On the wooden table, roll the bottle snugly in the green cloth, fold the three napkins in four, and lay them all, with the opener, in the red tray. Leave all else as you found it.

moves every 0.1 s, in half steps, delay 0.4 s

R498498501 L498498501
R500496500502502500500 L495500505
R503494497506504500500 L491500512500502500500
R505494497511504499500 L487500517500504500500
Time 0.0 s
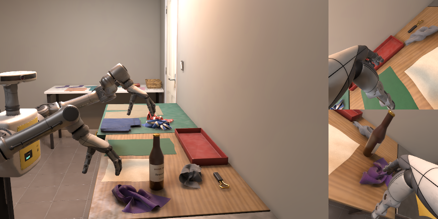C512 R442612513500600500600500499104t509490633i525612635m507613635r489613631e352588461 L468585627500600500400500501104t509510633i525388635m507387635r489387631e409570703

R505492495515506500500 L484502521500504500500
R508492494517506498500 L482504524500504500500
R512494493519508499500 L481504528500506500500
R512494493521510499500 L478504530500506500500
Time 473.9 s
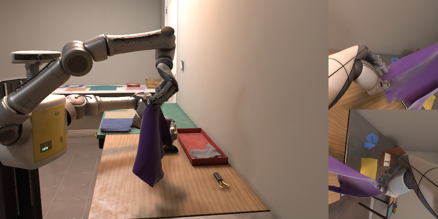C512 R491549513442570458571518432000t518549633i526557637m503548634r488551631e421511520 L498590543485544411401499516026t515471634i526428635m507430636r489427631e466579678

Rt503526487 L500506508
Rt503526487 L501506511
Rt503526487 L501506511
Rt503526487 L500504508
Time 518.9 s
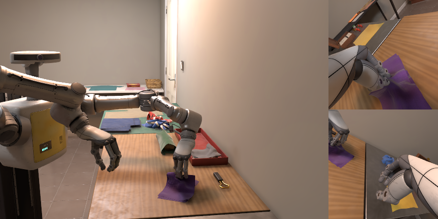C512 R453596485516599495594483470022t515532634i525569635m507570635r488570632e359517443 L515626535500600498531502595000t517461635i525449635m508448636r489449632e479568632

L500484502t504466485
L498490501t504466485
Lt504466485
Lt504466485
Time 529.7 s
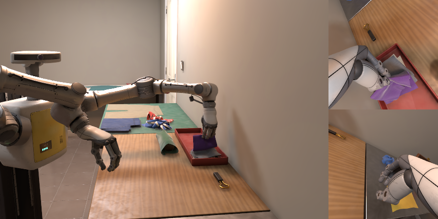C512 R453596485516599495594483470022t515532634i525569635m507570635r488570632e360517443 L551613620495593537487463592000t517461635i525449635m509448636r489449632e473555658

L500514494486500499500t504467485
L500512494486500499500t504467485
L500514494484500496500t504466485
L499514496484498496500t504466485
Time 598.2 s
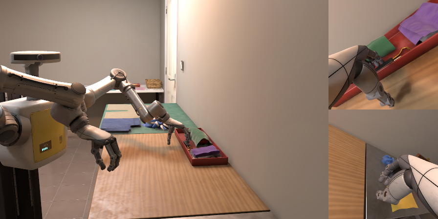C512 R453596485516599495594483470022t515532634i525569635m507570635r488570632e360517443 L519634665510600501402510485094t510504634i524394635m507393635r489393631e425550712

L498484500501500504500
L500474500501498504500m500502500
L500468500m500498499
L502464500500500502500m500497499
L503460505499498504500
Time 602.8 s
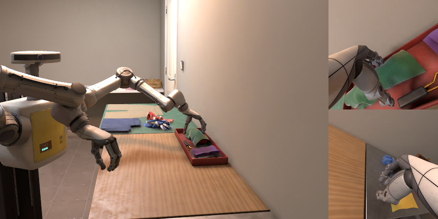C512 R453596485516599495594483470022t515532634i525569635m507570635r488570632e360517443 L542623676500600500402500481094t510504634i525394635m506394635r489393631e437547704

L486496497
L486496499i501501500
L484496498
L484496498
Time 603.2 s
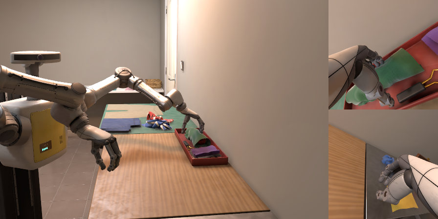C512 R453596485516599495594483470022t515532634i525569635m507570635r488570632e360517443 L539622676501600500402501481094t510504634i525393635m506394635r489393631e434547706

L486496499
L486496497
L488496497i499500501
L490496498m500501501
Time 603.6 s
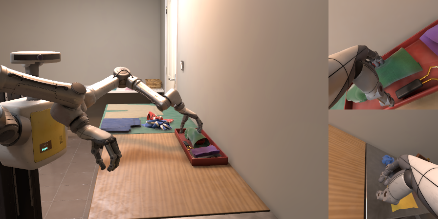C512 R453596485516599495594483470022t515532634i525569635m507570635r488570632e360517443 L537622676501600500402501481094t510504634i525394635m507393635r489393631e432547707

L490496498i499500500
L490498498
L492498498
hold
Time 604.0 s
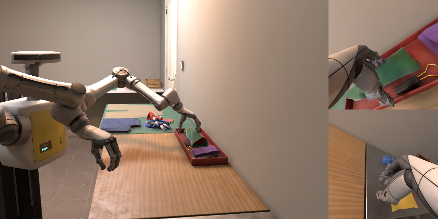C512 R453596485516599495594483470022t515532634i525569635m507570635r488570632e360517443 L534621675501600500402501481094t510504634i525394635m507393635r489393631e430547708

Lm500501500
hold
hold
L496498499
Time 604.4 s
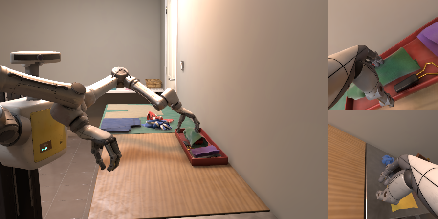C512 R453596485516599495594483470022t515532634i525569635m507570635r488570632e360517443 L533621675501600500402501481094t510504634i524394636m507393636r489393631e429547709

L494498499
L492498500m500501500
L490500500m500501499
L488500497
L488500497500498502500
L490498498
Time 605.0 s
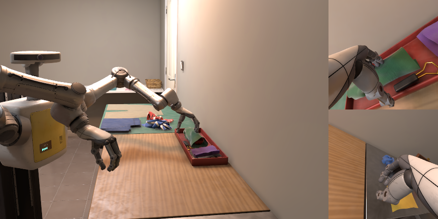C512 R453596485516599495594483470022t515532634i525569635m507570635r488570632e360517443 L532621675500600500402500481094t510504634i524394635m507394636r489393631e429547709

L490498498
L490500498i501500500
L490500500m499500501
L492498500
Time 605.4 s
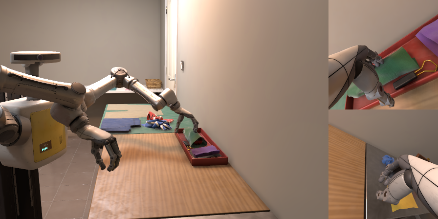C512 R453596485516599495594483470022t515532634i525569635m507570635r488570632e360517443 L530621675500600500402500481094t510504634i524394635m507394635r489393631e428547710

L494498499
hold
hold
hold
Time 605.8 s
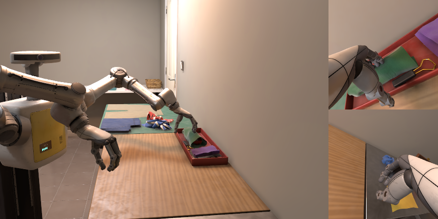C512 R453596485516599495594483470022t515532634i525569635m507570635r488570632e360517443 L529621675500600500402500480094t510504634i525394635m507394635r489393631e427547711

hold
L496496499
L496492499m501501501
L498488500500502500500
L498484500m501500500
L496482501m500499499
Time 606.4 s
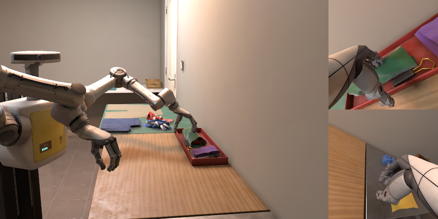C512 R453596485516599495594483470022t515532634i525569635m507570635r488570632e360517443 L528621674500600500402500480094t510504634i525394636m506394635r489393631e426547711

L496480501
L496478499
L494478499
L494478500
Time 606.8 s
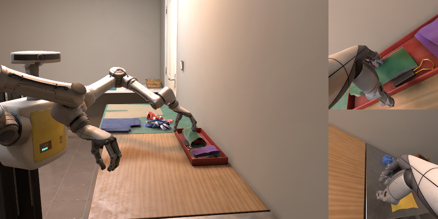C512 R453596485516599495594483470022t515532634i525569635m507570635r488570632e360517443 L528619675500600500402500481094t510504634i525394636m507394636r489393631e426547711

L494476500
L493476502
L491478502
L492482500
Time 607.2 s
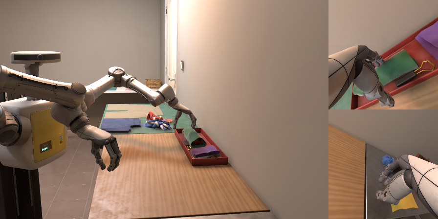C512 R453596485516599495594483470022t515532634i525569635m507570635r488570632e360517443 L527615675500600500402500481094t510504634i525394636m507394635r489393631e424547712

L494486500
hold
L498496500
hold
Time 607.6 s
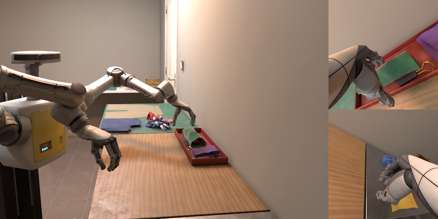C512 R453596485516599495594483470022t515532634i525569635m507570635r488570632e360517443 L526610675500600500402500481094t510504634i525394636m507394635r489393631e422546712

hold
L490492508t500502500i499497500m500498500r500497500
L484486516t499506499m500494500r500494500
L477480525500498500500i500497500m500494500r500494500
L472478530500496500500i500496499
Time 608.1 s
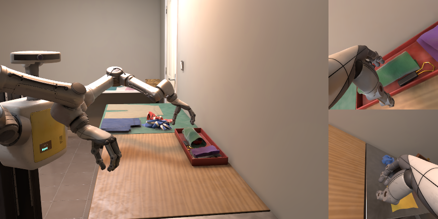C512 R453596485516599495594483470022t515532634i525569635m507570635r488570632e360517443 L526609676500600500402500481094t510504634i525394636m507394635r489393631e422546713

L468476535502496499500
L468476537502496499500
L468480539500496500500
L467482541500496500500
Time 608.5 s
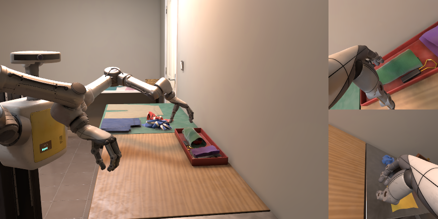C512 R453596485516599495594483470022t515532634i525569635m507570635r488570632e360517443 L522606680500600500402500480104t509510633i525390635m507388635r489387631e418547714

L467484541500496500500
L467486541500496502500e468518513
L467488541500496502500
L469490542500494500500
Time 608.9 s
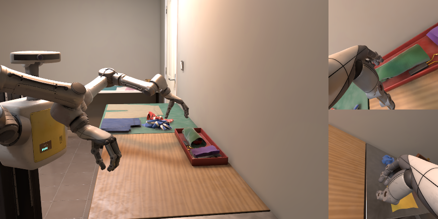C512 R453596485516599495594483470022t515532634i525569635m507570635r488570632e360517443 L516602689501600500403501477104t509510633i525387634m507387635r489387631e409549718

L467492543502494500500
L469490542502496500500
L472492538500496500500
L473494534500496500500
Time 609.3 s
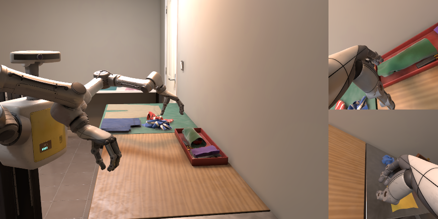C512 R453596485516599495594483470022t515532634i525569635m507570635r488570632e360516443 L509600698500600500403500474104t509510633i525387634m507387635r489387631e401552721

L479496528500496500500
L485496519
L491498510
hold
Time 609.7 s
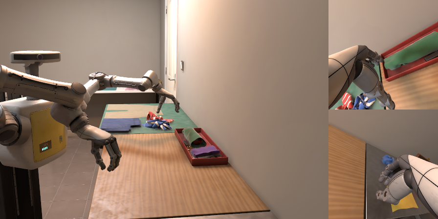C512 R453596485516599495594483470022t515532634i525569635m507570635r488570632e360516443 L503599708500600500404500470104t509510633i525387634m507387635r489387631e393555723

hold
hold
Rt499496500i500504500m500504500r500505500
Rt499492500i500508500m500508500r500508500
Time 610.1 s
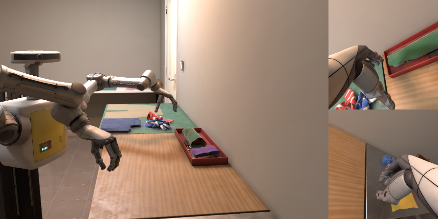C512 R453596485516599495594483470022t515532634i525569635m507570635r488570632e360516443 L501598711500600500405500469104t509510633i525387634m507387635r489387631e389557724

Rt498490500i500511500m500510500r500511500
Rt498490500i500511501m500510500r500511500
Rt498490500i500511501m500510500r500511500
Rt498489500i500510500m500511500r500510500
Rt498489500i500510500m500511500r500510500
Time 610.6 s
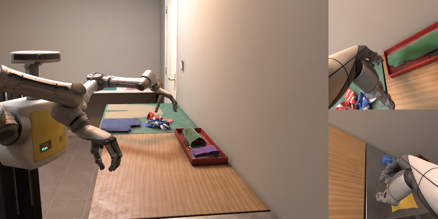C512 R453596485516599495594483470034t515526634i525575635m507576635r488576632e360516443 L501599711500600500405500469104t509510633i525387634m507387635r489387631e389557724

Rt498489500i500510500m500511500r500510500
Rt498489500i500511500m500511500r500511500
Rt498489500i500511500m500511500r500511500
Rt498490500i500510500m500510500r500511499
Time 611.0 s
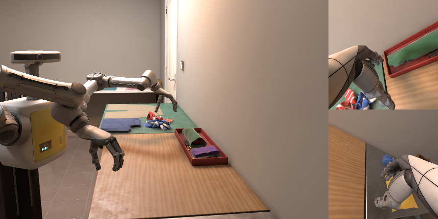C512 R453596485516599495594483470061t512513634i525589636m507590636r488590632e360516443 L501599711500600500405500469104t509510633i525387634m507387635r489387631e389557724

Rt499490499i500510499m500510500r500510499
hold
hold
hold
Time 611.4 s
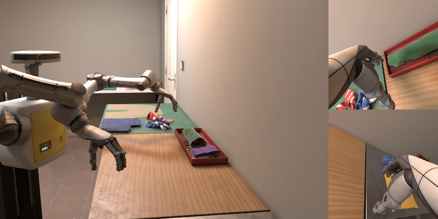C512 R453596485516599495594483470090t510498634i525604636m507604636r488604632e360516443 L501599711500600500405500469104t509510633i525387634m507387635r489387631e389557724

hold
hold
hold
hold
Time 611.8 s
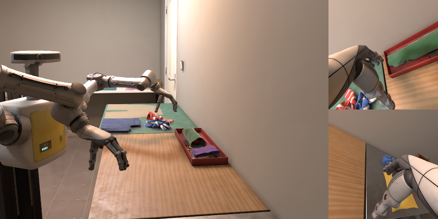C512 R453596485516599495594483470104t509490633i525612635m507612636r488612631e360516443 L501599711500600500405500469104t509510633i525387634m507387635r489387631e389557724

hold
hold
hold
hold
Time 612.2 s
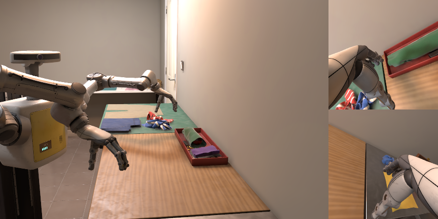C512 R453596485516599495594483470104t509490633i525612635m507612636r488612631e360516443 L501599711500600500405500469104t509510633i525387634m507387635r489387631e389557724

hold
R497500497
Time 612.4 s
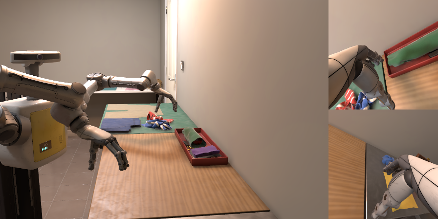C512 R453596485516599495594483470104t509490633i525612635m507612636r488612631e360516443 L501599711500600500405500469104t509510633i525387634m507387635r489387631e389557724

hold
hold
R498498500
done
